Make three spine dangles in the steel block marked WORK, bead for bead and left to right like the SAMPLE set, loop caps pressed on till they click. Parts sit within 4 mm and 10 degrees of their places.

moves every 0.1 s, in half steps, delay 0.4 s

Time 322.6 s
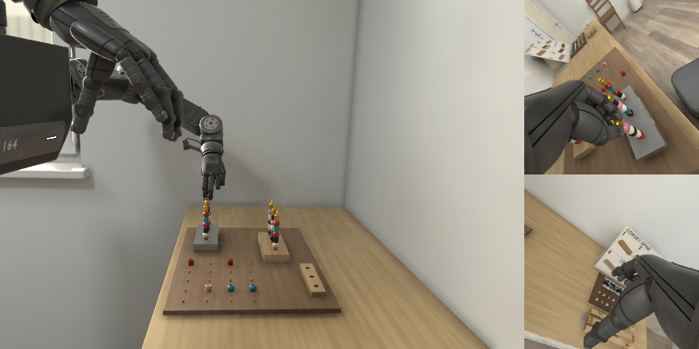C511 R465510355500600500600500491081t513490603i518589604m503590605r489590602l476588586e384486311 L463572529500600499483501599003t513469604i520453606m506452605r492467553l482467548e397497568

Lm500507497r499500498l500500498
hold
Lr500500498l500499498
hold
hold
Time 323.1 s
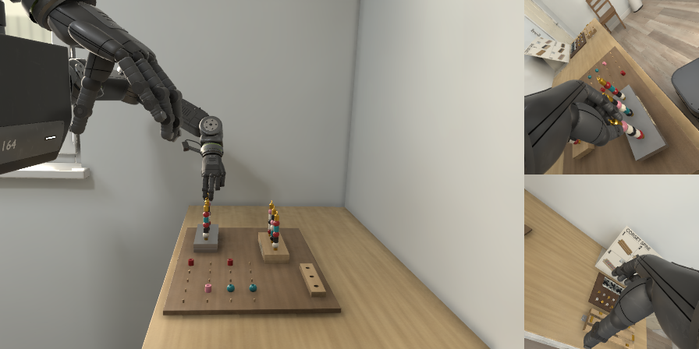C511 R465510354500600500600500491081t513490603i518589604m503590605r489590602l476588586e384486311 L463573529500600499483501599003t513468604i520453605m505453605r492467551l482467545e397498568

L498502502r500499499l500499499
L498498502t501490497i499506498m500505498
Lt500497499i500502499m500502499
Lt500501500i500499500m500499500r500501501l500501501
Lt500501500i500498500
Lt500501500i500498500m500498500
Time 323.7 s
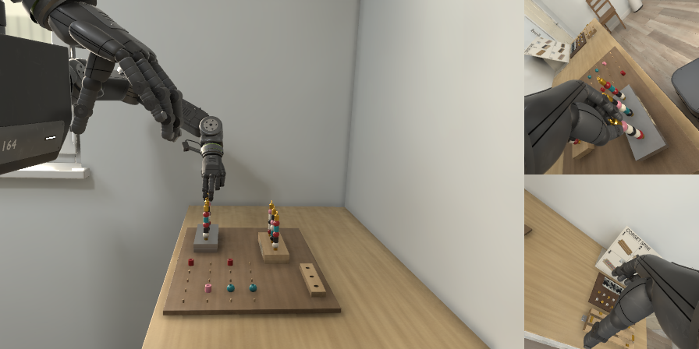C511 R465510354500600500600500491081t513490603i518589604m503590605r489590602l476588586e384486311 L463573529500600499483501599003t513468604i520453605m505453605r492466548l482466543e397498568

Lt500502500i500498500m500497500
Lt500504500i500496500m500496500
Lt500503500i499497500
Li499496500m500498500r500500503l500500501
Lt500501500i500498500m500499500l500501504
Lm500499500
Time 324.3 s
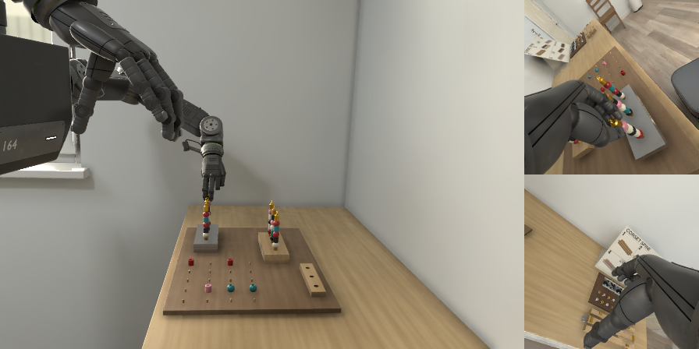C511 R465510355500600500600500491081t513490603i518589604m503590605r489590602l476588586e384486311 L463573529500600499483501599008t512471604i520451605m505450605r492467549l482467544e397498568

Lr499499503
Lr500499503
Ll501500501
Lr500500502l501500501
Ll501500501
